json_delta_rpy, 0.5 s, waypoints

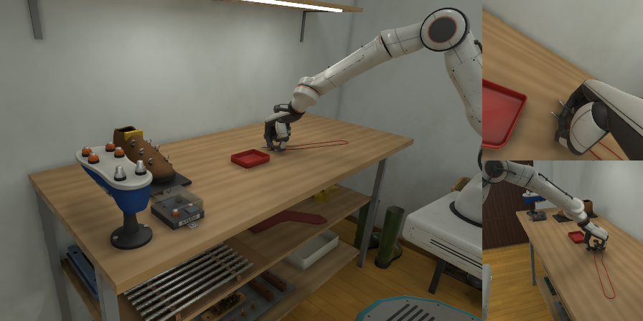R 735 180 -1, 0 0 -100, 99 -12 0, 0, tips 25 57 154, 27 75 157, 9 62 98, -14 57 88, -30 57 79. Base. Camera -174 1013 445, 75 -55 -37, -58 -81 4

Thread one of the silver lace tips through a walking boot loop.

{"arm": {"position": {"x": -0.3, "y": 0.0, "z": 30.4}, "thumb": {"thumb_x": 0.0, "thumb_y": 2.1, "thumb_z": -1.1}, "index": {"index_x": 0.4, "index_y": -2.6, "index_z": -1.3}, "middle": {"middle_x": 0.0, "middle_y": 1.0, "middle_z": -3.5}, "ring": {"ring_x": 0.0, "ring_y": 2.1, "ring_z": -3.6}, "little": {"little_x": 0.2, "little_y": 0.7, "little_z": -2.3}}}
